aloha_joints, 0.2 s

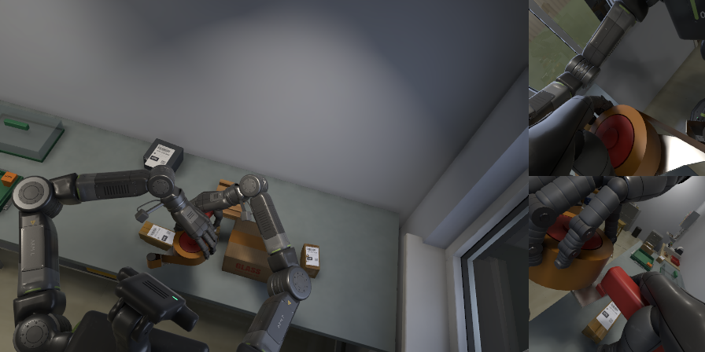R joints 82 16 -56 66 111 -90 -52, 503 4 214, -19 18 -97, -23 95 22, 73, tips 15 3 125, 21 90 126, 4 91 125, -13 91 121, -27 93 108. L joints 112 31 -90 99 133 -66 -45, 392 -2 275, -2 -7 -100, 33 94 -7, 96, tips 2 17 120, 23 -106 121, 4 -105 124, -16 -97 121, -32 -81 110. Torso joints 244. Base. Camera -202 -169 1387, 63 2 -77, 22 -96 16
[1.950, 0.545, -1.568, 1.726, 2.322, -1.146, -0.788, 1.00, 0.002, 0.017, 0.120, 0.023, -0.106, 0.121, 0.004, -0.105, 0.124, -0.016, -0.097, 0.121, -0.032, -0.081, 0.110, 1.423, 0.285, -0.976, 1.149, 1.941, -1.568, -0.911, 0.76, 0.015, 0.003, 0.125, 0.021, 0.090, 0.126, 0.004, 0.091, 0.125, -0.013, 0.091, 0.121, -0.027, 0.093, 0.108, 0.244, 0.000, 0.000, 0.000]

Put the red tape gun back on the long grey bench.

[1.953, 0.547, -1.568, 1.728, 2.320, -1.144, -0.786, 0.96, -0.001, -0.020, 0.125, 0.023, -0.094, 0.124, 0.003, -0.094, 0.125, -0.015, -0.084, 0.121, -0.026, -0.069, 0.110, 1.455, 0.278, -0.962, 1.124, 1.952, -1.595, -0.902, 0.76, 0.015, 0.003, 0.125, 0.021, 0.091, 0.126, 0.004, 0.091, 0.125, -0.013, 0.091, 0.121, -0.027, 0.093, 0.108, 0.244, 0.000, 0.000, 0.000]
